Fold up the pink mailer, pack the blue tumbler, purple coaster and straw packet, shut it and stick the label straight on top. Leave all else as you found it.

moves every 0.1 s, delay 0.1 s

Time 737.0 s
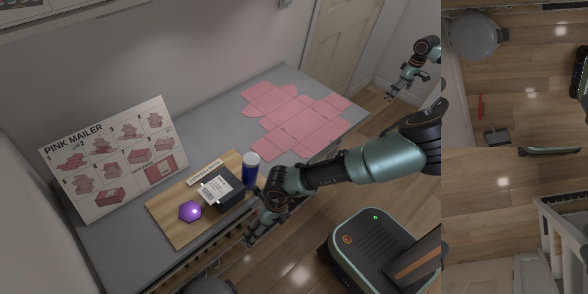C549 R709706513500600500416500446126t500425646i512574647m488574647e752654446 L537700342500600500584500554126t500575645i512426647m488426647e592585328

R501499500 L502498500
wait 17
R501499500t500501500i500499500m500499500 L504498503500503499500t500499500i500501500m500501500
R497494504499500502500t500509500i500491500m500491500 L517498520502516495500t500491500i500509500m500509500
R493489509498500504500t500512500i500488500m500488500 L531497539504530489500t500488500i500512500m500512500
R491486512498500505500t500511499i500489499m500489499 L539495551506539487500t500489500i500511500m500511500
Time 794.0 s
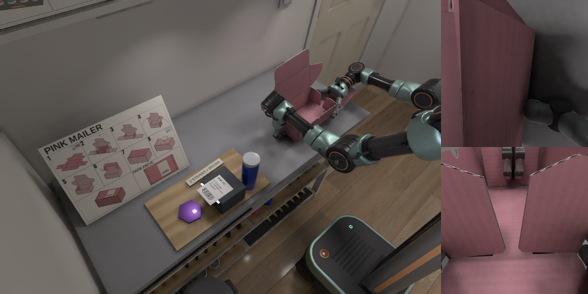C549 R616714497427541446440500580126t500425645i512572647m488572647e703671464 L575722465541588525432548445015t500516628i512484630m488484630e600668388

Ri500496501 L501496499t500496499i500504499m500504499
R501499499t500503501 Lt500496499
Lt500495498i500503499m500504499
Ri500497501 Lt500494498i500503499
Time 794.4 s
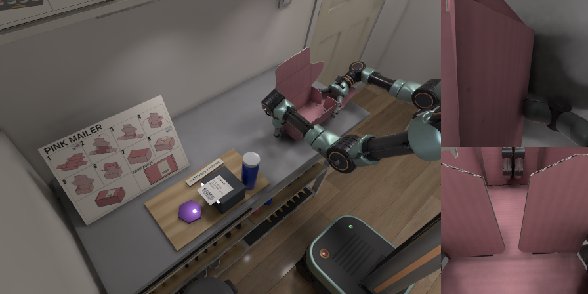C549 R616713497427541446440500580126t500425645i512572647m488573647e703671464 L575721465542588525432548445010t500515629i512487629m488487630e600668388

Rm500498500 Li500503499m500503499
Rt500505502m500498501 L502497500t500498499i500501500m500501500
Rt500509503i500493502m500495502 L502495500t500501500i500499500m500499500
Rt500514504i500490503m500492503 L503494501t500503500i500497500m500497500
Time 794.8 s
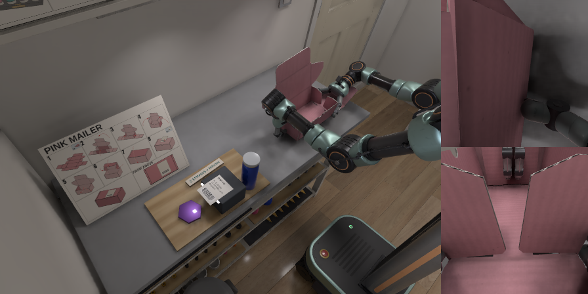C549 R617713497427541446440499580126t500426645i512572646m488572647e703671464 L575720465541588524432548445009t500514629i512488629m488488630e600668388

R499500499t500513504i500489503 L503495501t500503500i500496500m500495500
R499501499 Lt500503499i500496500
R499503498t500511503m500495501 L501498500t500501500i500497500
R500505498 Lt500500499
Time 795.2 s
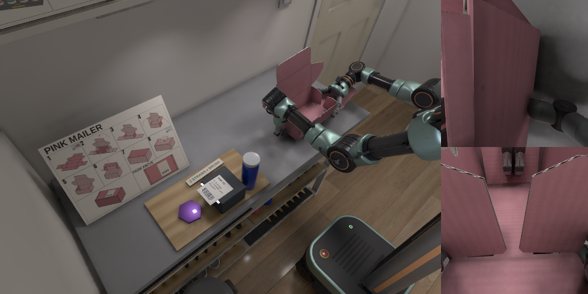C549 R616714497427541445440500580126t500427645i512571646m488569648e703671464 L575719466542587525432548445020t500520629i512483630m488483630e600668388

R500507499m500496501 L501499499
R500508499t500510503i500491503m500497501
R500507499t500509503i500492503m500498501 Lt500498498m500500499
R500505498t500508503 Lt500497498
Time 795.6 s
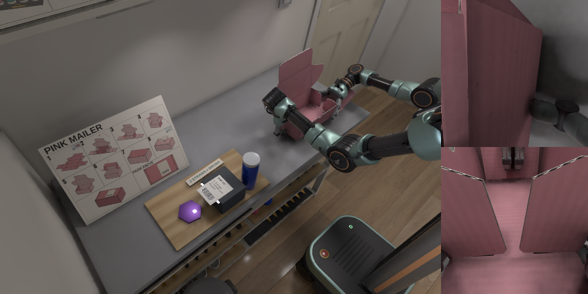C549 R616717497427540445440499580126t500427645i512572646m488569648e702671465 L576719466542587525432548445022t500521629i512482630m488482630e600668389

R500503498i500491503m500498501
R500502498i500490503 Lt500496499
Ri500489503m500497501
Rt500509503m500496501 Lt500496499i500501499
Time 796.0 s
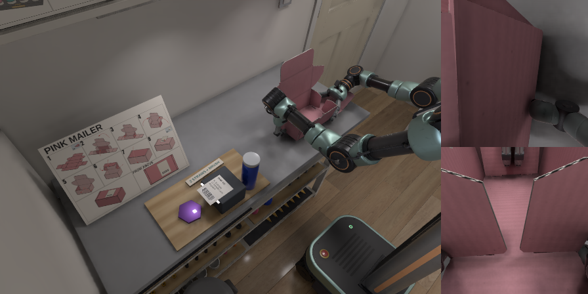C549 R617719497427541446440499580126t500427646i512572646m488570648e702670465 L575719466542587525432548445022t500521629i512482630m488482630e600668388

Lt500496499
Rm500498501 Lt500497499i500500501m500499500
R500500498 L500501499t500495499i500502500m500502500
R500501498 L499504498t500492497i500505498m500505498
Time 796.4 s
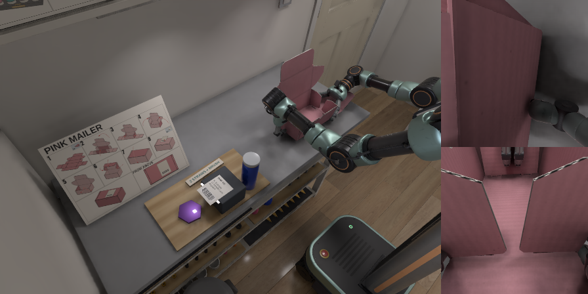C549 R617719497426541446440499580126t500427645i512572646m488570648e702670465 L575719466542587525432548445021t500520629i512482630m488481630e600668388

R499502498 L499506497t500490495i500507496m500507497
R500503499 L499507497i500506497
R500504499 L500506498t500491496i500505499m500505499
R500503499 L500504499
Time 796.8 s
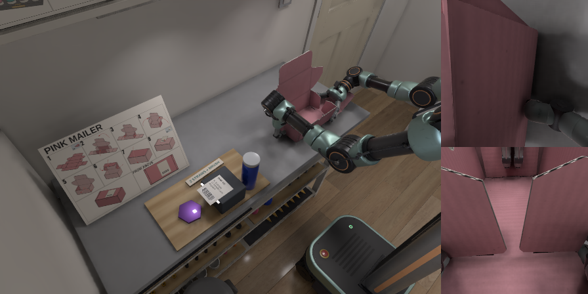C549 R616721497427541445440499580126t500427645i512571646m488570648e701670466 L575722465542588524432548445012t500516627i512487628m488487628e600668388

R500502499 Lt500492497i500504499m500504500
L501500499t500491496i500505498m500505499
hold
Lt500491496i500505498
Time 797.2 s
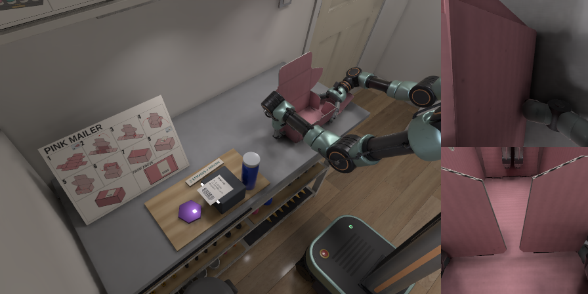C549 R616721497427541446440499580126t500427645i512571646m488570648e700669466 L574723465541588524431547445010t500515628i512488629m488488629e600668388

hold
Lm500505498
Rt500508502
Rt500504501i500496501m500499500
Rt500499500i500501500m500501500
Rt500498500i500502500m500502499
Rt500497500i500503500m500503499
Rt500497499i500503499m500504498
Rt500492496i500508496m500510495
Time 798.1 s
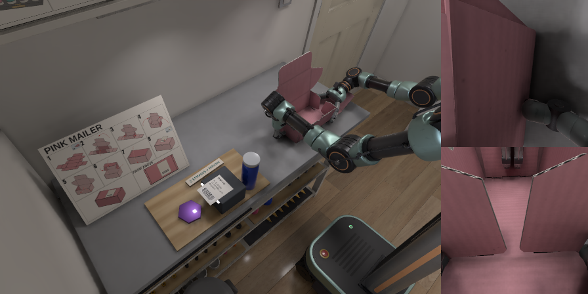C549 R616721497427541446440499580126t500423645i512575646m488574646e700670466 L574723465541588524431547445009t500515628i512488629m488488629e600668388

Rm500512493
R501499499t500495497m500511493
Rm500505497
Rm500499501
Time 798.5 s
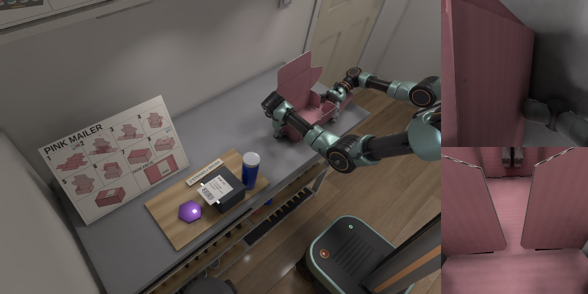C549 R616721497427541446440499580126t500417641i512582642m488585640e700670466 L575723465541588524432548445009t500514628i512488629m488488629e600668388

hold
hold
R501496499
R501492499
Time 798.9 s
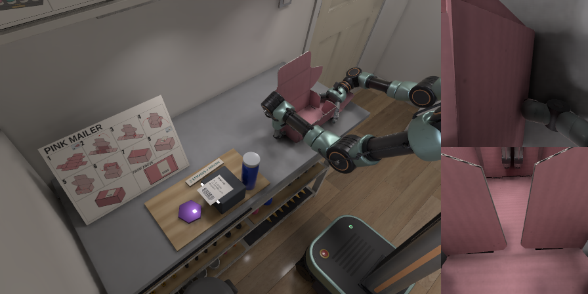C549 R616721497427541446440499580126t500416641i512582642m488583641e701670466 L574723465541588525432548445009t500514628i512488629m488488629e600668388

R501487499
R500484499 Lt500491495i500507498m500506498
R500485499
R501488500
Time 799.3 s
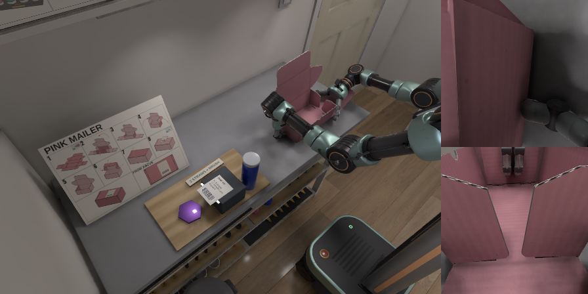C549 R616716496427541446440499580126t500416641i512582642m488583642e702671464 L575723465542588525432548445008t500514629i512488630m488488629e600668388

R501493499
hold
hold
hold
Rt500508504i500494504m500494504 Lt500494497i500504498m500504499
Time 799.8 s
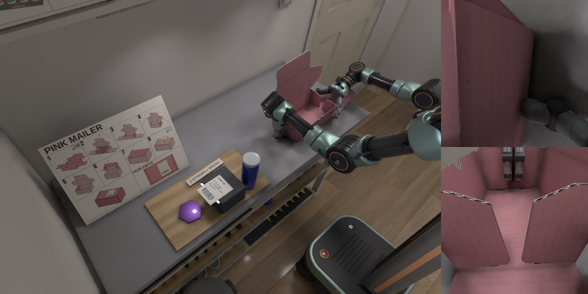C549 R616714496427541446440499580126t500416641i512582642m488583642e703671464 L575723465542588525432548445008t500514629i512488630m488488629e600668388

Rt500513505i500488505m500488505 Lt500499500i500501500m500501500
Rt500506503i500498501m500498501 Lt500501500i500499500m500499500
Rt500504502i500497501m500497501 Lt500503500i500498500m500498500
Rt500508503i500493503m500495502 Lt500504500i500496500m500496500
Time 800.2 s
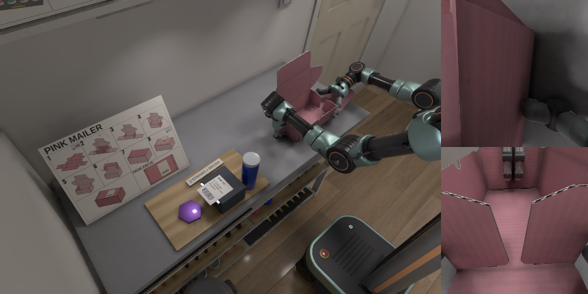C549 R616714496427541446440499580126t500424644i512577644m488577645e703671464 L575723465542587525432548445011t500515629i512487630m488487630e600668388

Rt500515505i500487505m500489504 Lt500504500
Li500497500m500497500
Rt500518505i500482506m500487505
R501499500m500486504 L501498499m500499499
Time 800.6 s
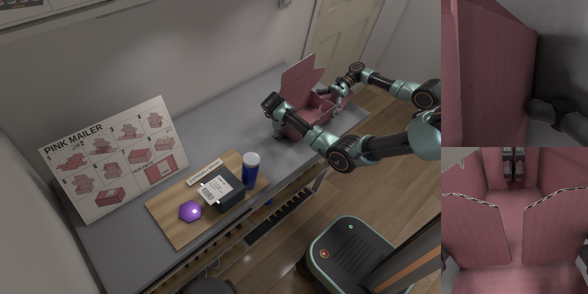C549 R616714496427541446440499580125t500430647i512573647m488571647e703671464 L575723465542587525432548445018t500519629i512483630m488483630e600668388

R501500500t500513503i500487504 L503497499500499500500
R501502499i500490502m500489503 L505496499
R501504499i500492502 L504496499501499500500m500501500
R500506499t500512503i500493502m500491503
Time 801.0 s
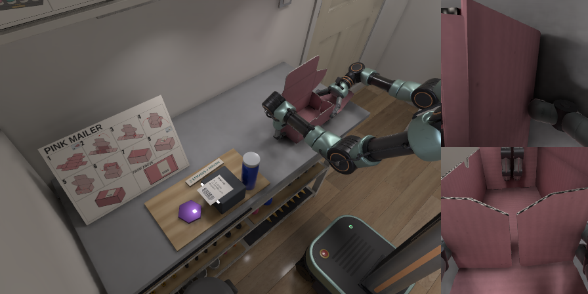C549 R617715497427541446440499580121t500431647i512569648m488569648e703671464 L576722465541587525432548444021t500521629i512483630m488482629e601669387

R499508499t500510502i500494502m500492502 Lt500498499
R499509498t500509502i500495502m500493502 L501499500
R499507498
R499505498t500508502i500495501m500494501 L502499500500500500500t500497498i500501499
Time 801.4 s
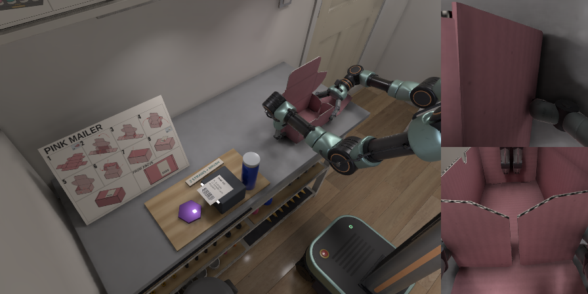C549 R617719497427541445440499580121t500431647i512570648m488569648e702670465 L576722465541587526433548444022t500521629i512483630m488482630e601669387

R499504498t500507502i500496501 Lt500496498
Rm500495502
R500502498t500506502i500497501m500496502 Lt500495498m500501499
Rt500505502i500498501
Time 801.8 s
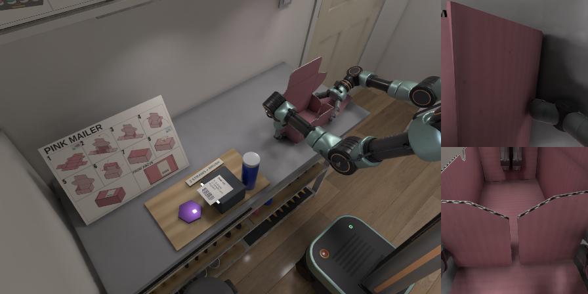C549 R617720497427540445440499580122t500430647i512570647m488570648e701670466 L576722465541587526433548444021t500521629i512483630m488483630e601669387

Rt500506502i500497501m500494501
Rt500508502i500495501 Li500501500
Rt500510502i500493502m500493501 Lt500495499
Rt500509502i500494502 L501498500t500496499m500501501
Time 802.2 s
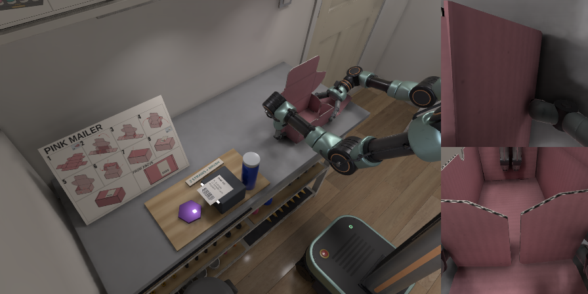C549 R616720497427540446440499580123t500430646i512571647m488569648e701670466 L576722465541587525433548444020t500520629i512483630m488483629e601669387

Rt500507502i500495502m500494502 L500498498t500494498i500504499m500503500
Rt500506502m500495502 L499499497500499500500t500491496i500507497m500506498
Rt500505501i500496501 L498500497t500491495m500506497
Rm500496501 Lt500491495i500506497m500507497
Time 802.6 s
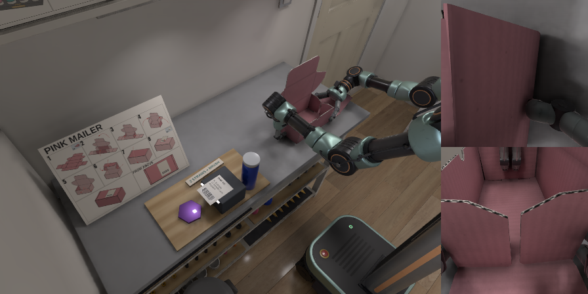C549 R616720497426540446440499580123t500430646i512571647m488570648e701670466 L575722464541588525433548443014t500517628i512486629m488486629e601669387

Ri500497501 L499500498t500491496i500505498
Rt500505502 L499502498t500492497
Rt500504502i500498501m500497501 L500505498
Rt500503501 L500509499i500505498
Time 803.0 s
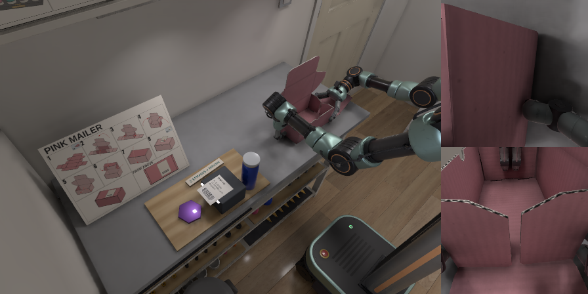C549 R616720497426540446440499580124t500430646i512572647m488570647e701670465 L575723464540588525432547443011t500515628i512488629m488487628e601669387

L500513499
Rt500504501i500495501m500495501 L500516499
Rm500494502 L501517498
L501516498
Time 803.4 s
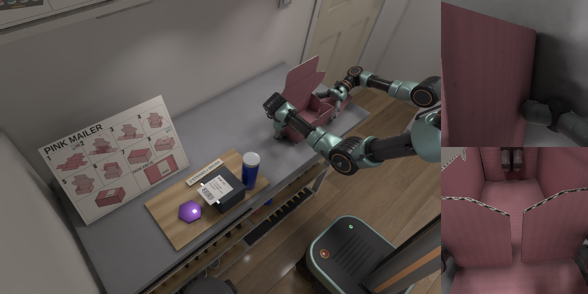C549 R617719496426540446440498580124t500431646i512572646m488571647e700669466 L575723464539589525432546443010t500514626i512487629m488487628e601669387

L501516498
Rt500503501i500496502m500495502
hold
Rt500502501
R499502500i500497501m500497501 L501512498t500496499i500503498m500503499
R499500500t500501500i500499500m500499500 L502503498t500499500i500501500m500501500
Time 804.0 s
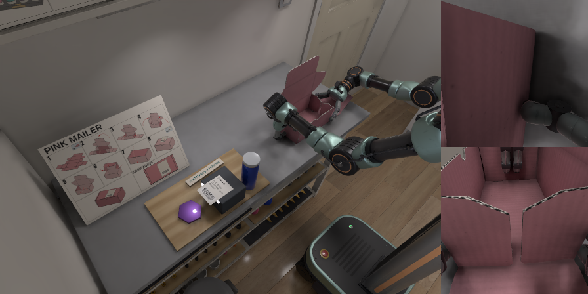C549 R617720496426540446440498580124t500430646i512573646m488571647e701669466 L575723464538589525432546443010t500514626i512487629m488487628e601669387

R499497500t500499500i500501500m500501500 L502494499t500501500i500499500m500499500
R500492499t500498500i500503499m500503499 L503488500500500497500t500502500i500498500m500498500
R504488501t500497500i500504499m500504499 L503482500500500499500t500503500i500496500m500496500
R516486508t500494498i500505498m500506497 L503479499500500501500t500505500i500493500m500494500
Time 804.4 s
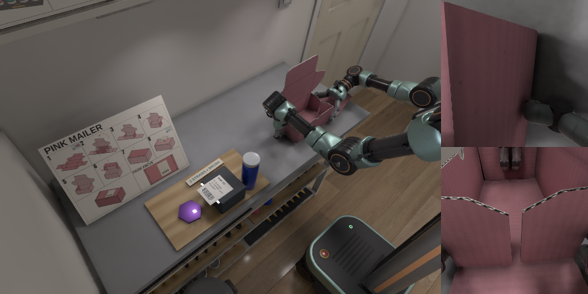C549 R616718497427541446440500580126t500428646i512574646m488572647e702671465 L575721465540588525433547443013t500516626i512486629m488485629e601669387

R526484517t500489495i500509496m500510495 L503476498t500506502i500493501m500494501
R529481520i500507496 L502470499t500505502i500494501m500495501
R527477519500499500500t500494496m500505497 L500465500499500500500t500504502m500497501
R524472515500498500500 L498461499m500498501
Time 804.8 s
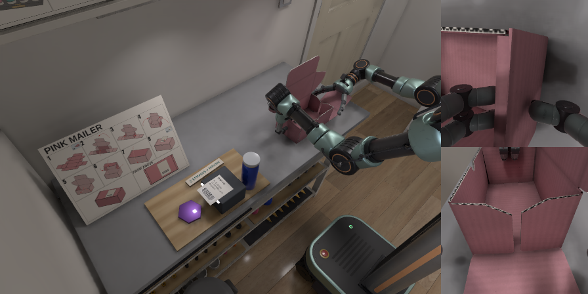C549 R624713503426541446440499580126t500419642i512582643m488581643e708670468 L576712464539589525432546443025t500522628i512479630m488479629e602669387

R522470512 L499466498t500501501
R522469511499498500500 L499476498501500499500t500501501m500499501
R520473509 L501489498501500498500
R512483505
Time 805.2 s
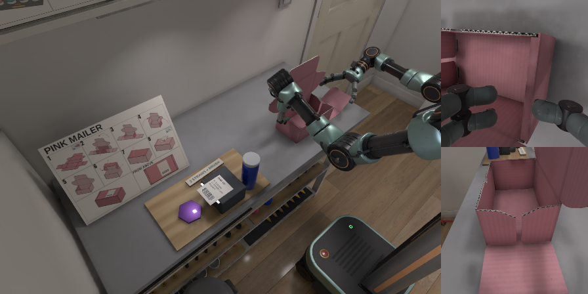C549 R635700509428541444438500579126t500416640i512583641m488582642e717667473 L575698464539589525432546442029t500524629i512478630m488478630e600668389

hold
hold
hold
hold
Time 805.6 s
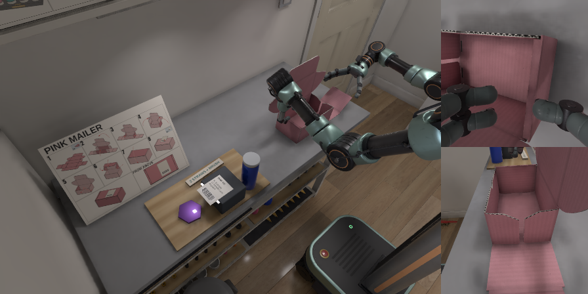C549 R637697510428541443438500579126t500416640i512583641m488582642e718667473 L575698464540588525433547442030t500524629i512478630m488477631e600667389

R500499499
L500500498
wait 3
Ri500499500
Rt500501501i500498501m500499501
Rt500504503i500495503m500496503
Rt500507504i500493504m500493504
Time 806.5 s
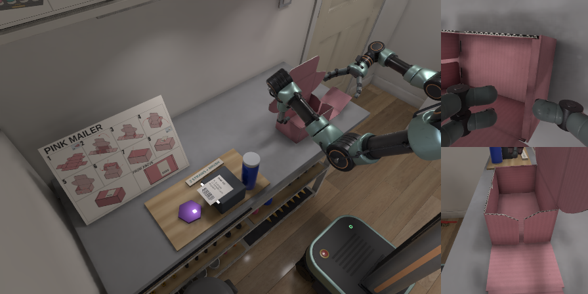C549 R637697510428541443438500579126t500417641i512582642m488582642e718667474 L575698464540588525433547442030t500524629i512478630m488477631e600668389

Rt500507504i500493504m500492504
Rt500505503i500495503
hold
hold
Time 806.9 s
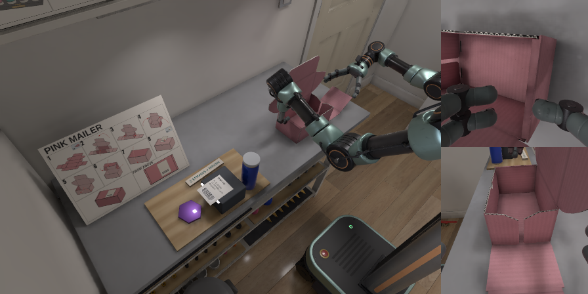C549 R637697510428541443438500579126t500424645i512575646m488575646e718667474 L575698464540588525433547442030t500524629i512478630m488477631e600668389

hold
R502500502510491502500t500506500i500494500m500493500 L500501499t500494500i500505500m500505500
R504501505519483504500t500512500i500488500m500487500 L499502498
R504501507523479506500t500511500i500488500m500488500 L498504498m500505500
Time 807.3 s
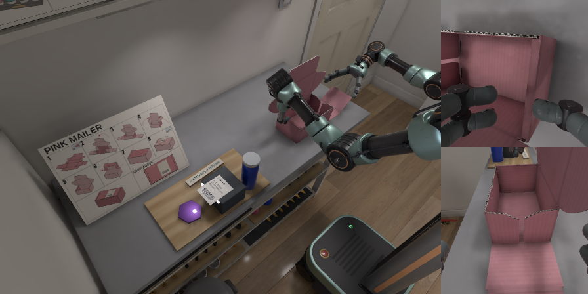C549 R637697511430543442435496576126t500426646i512572647m488572647e717666474 L575698464540588525433547443028t500523629i512478630m488478631e600668389

R505502506524478506500t500509500i500489500m500489500 L498504498501500500500t500497500i500505500m500505500
R505501505524478505500t500507500i500489500m500488500 L500504498t500498500i500504500m500505500
R505501505524479505500t500506500i500489500m500488500 L500503498t500497500i500504500m500505500
R505501506524478505500t500506500i500489500m500488500 L500503498t500497500i500505500m500505500
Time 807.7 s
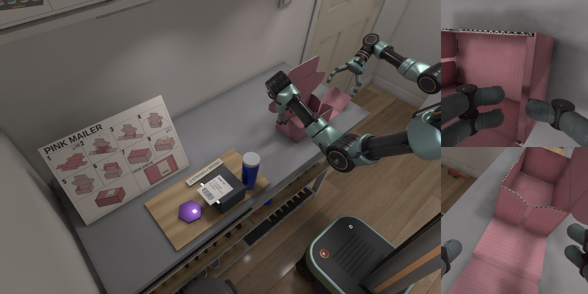C549 R640699514444557440417469547100t500440646i512557647m488556647e711663478 L574700464540588525433547443016t500518630i512484630m488485631e600668388

R506501506524479505500t500507500i500489498m500488495 L499503498t500496500m500505500
R505501505524479506500t500507499i500489493m500489492 L499504498t500496500i500505500m500505500
R506503504524478506500t500508499i500495497m500494493 L500504499t500496500i500505500m500505500
R505503504524478505500t500509497i500496494 L501504499t500496500m500505500
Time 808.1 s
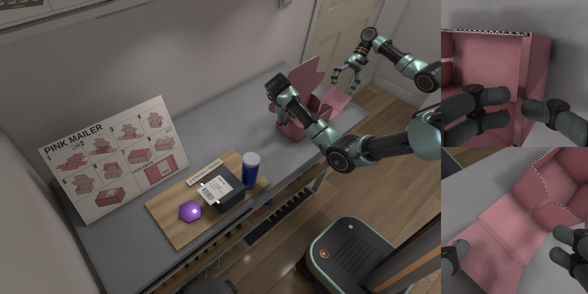C549 R642700517456573447412453507076t500448646i512542644m488540642e708662479 L574702463540588525433547443007t500514630i512489630m488490631e599668388

R505503505524479505500t500510494 L501504499t500496500i500505501m500504500
R506506505524479506500t500503498i500498499m500499499 L500505499t500495500
R506512504522480506500t500506502i500494498m500495499 L500505499t500495500i500503500
R504525502516485505500t500502496i500500499m500501500 L500505499t500499499i500502499m500502499
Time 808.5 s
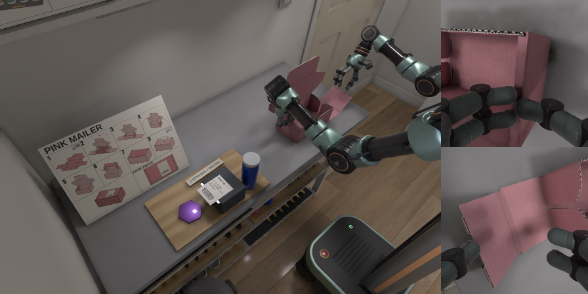C549 R645703520465587465423452459063t500458642i512538640m488537638e709666474 L574704463540588525433547443000t500508630i512495631m488495631e600669387

R502537500510490503500t500504498i500498499m500498500 L501504499t500496496i500505497m500505497
R500535499t500507497i500497499m500497500 L501505499t500492494i500508495m500509496
R499525500502499501500t500499497i500502500m500502500 L500505499t500489493i500510494m500510495
R499513500 L500504498t500491494i500508495
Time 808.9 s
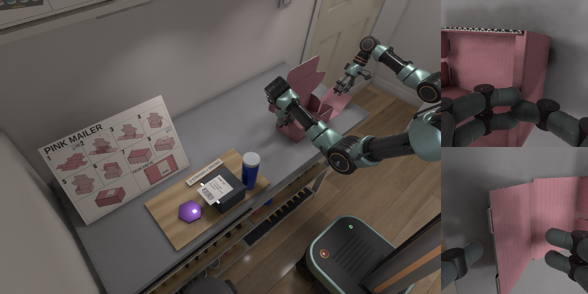C549 R645717520465589471430455444053t500464640i512535638m488535638e709668470 L574705464540588526433547443000t500505627i512498629m488498628e600669387

R500504499t500496498
hold
hold
R490501491498500502500
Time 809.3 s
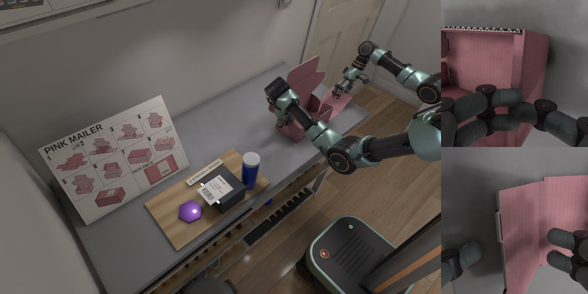C549 R645719520465589472431455444060t500461637i512538638m488538638e710669470 L574706464540588526433547443000t500503627i512499628m488498628e600669387

R479504483496500504500
R471503476494500506500
R470497475494500507500
R475487478494500508500
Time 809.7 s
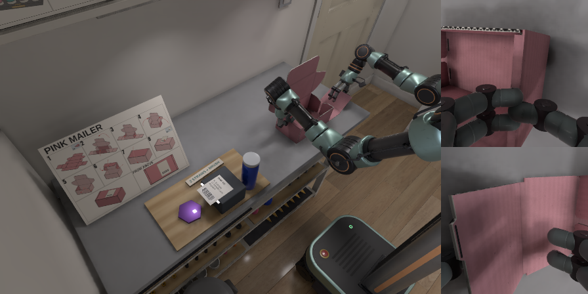C549 R638720515460586468433449446060t500461637i512538638m488538638e706670468 L574706464540588526433547443000t500503626i512499628m488498628e600669387

R482477484494500508500
R485467488494500508500
R484461487494500508500t500502500
R482463484495500506500
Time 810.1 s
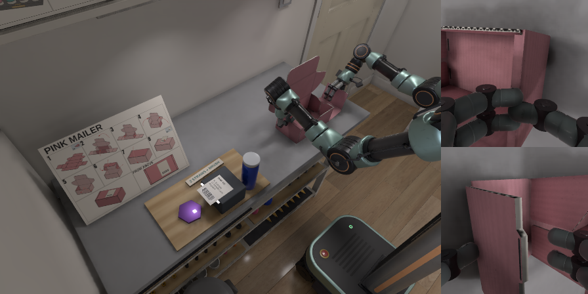C549 R629710507450577460440437451063t500458637i512538638m488538638e704670466 L574706464540588526432547443000t500503626i512499628m488499627e600669387

R481469483496500505500t500505500
R493480493
R509488507499500501500t500504500
R525492521500500499500t500503500
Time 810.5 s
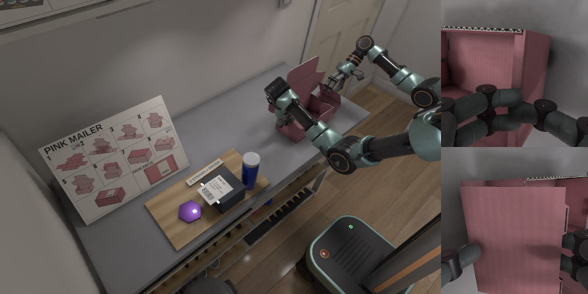C549 R625699504447573457443432454060t500461638i512538638m488538638e704670467 L574706463540588526433547443000t500503626i512499628m488499627e600669387

R532492526501500498500
R523495517t500499500
R509498506
hold
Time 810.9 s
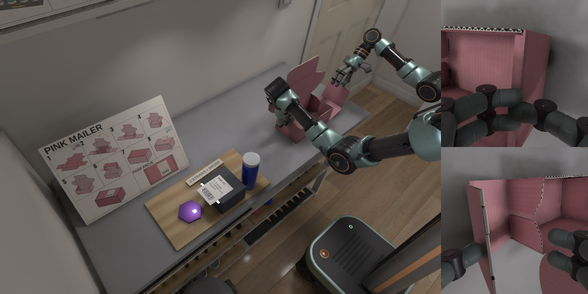C549 R635697512448574458442433453059t500462637i512538638m488538638e710668472 L574706464539588526432547443000t500503626i512499628m488499627e600669387

Rt500499500
hold
hold
R513491510503500497500t500505495i500491492m500491492
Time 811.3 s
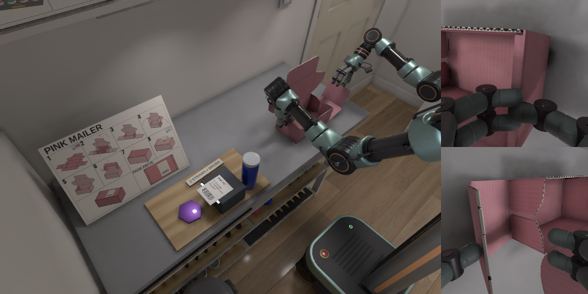C549 R634697512448574458442433453060t500461637i512538638m488538638e710668472 L574706463540588526433547443000t500503626i512499628m488499627e600669387

R525484520505500494500t500512492i500488492m500488492
R532492526507500492500i500489494m500489494
R533507526507500491500i500492498m500491498
R529523522507500491500t500503499
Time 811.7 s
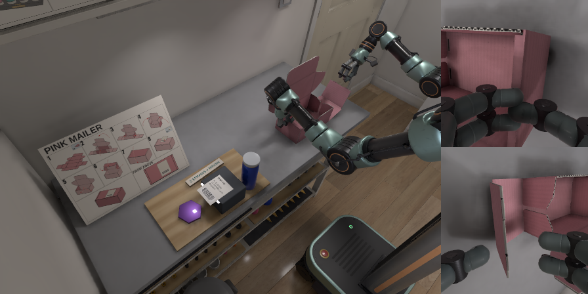C549 R645694520455581464437442449037t500472630i512526631m488527631e715664477 L574706463540588526433547443000t500503626i512499628m488499627e600669387

R524533518507500492500t500502500
R513538509506500493500t500503500m500499500
R504538502505500494500t500503500i500499500
R494534494504500495500
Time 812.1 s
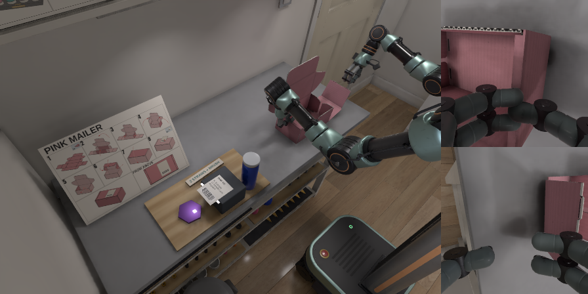C549 R653706527463588470432452445031t500475629i512523631m488522631e716665477 L574706464540588526433547443000t500503626i512499628m488499627e600669387

R488527489504500496500
R483518486503500497500
R481510484
R478502482
